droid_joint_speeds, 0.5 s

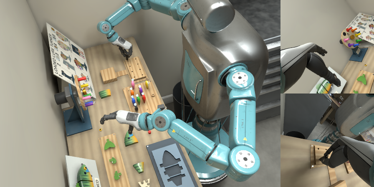R joints 77 69 -86 87 114 -97 -125, 360 -397 63, 0 0 -100, -79 62 0, 2, tips 15 34 123, 16 57 125, 7 43 70. L joints 83 67 -73 124 47 -39 44, 535 186 264, 45 -25 -86, -74 43 -51, 96, tips 15 12 123, 21 -106 124, 4 -106 125. Torso joints 331. Base. Camera 550 783 1182, -13 -61 -78, -95 29 -8

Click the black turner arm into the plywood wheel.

[0.31, 0.12, 0.19, 0.37, -0.05, 0.19, 0.23, 1.00, 0.000, 0.000, 0.000, 0.000, 0.000, 0.000, 0.000, 0.000, -0.006, -0.01, 0.00, 0.00, -0.01, -0.01, 0.01, 0.00, 0.00, 0.000, 0.000, 0.000, 0.000, 0.000, 0.000, 0.000, 0.000, 0.000, 0.003, 0.000, 0.000, 0.000]
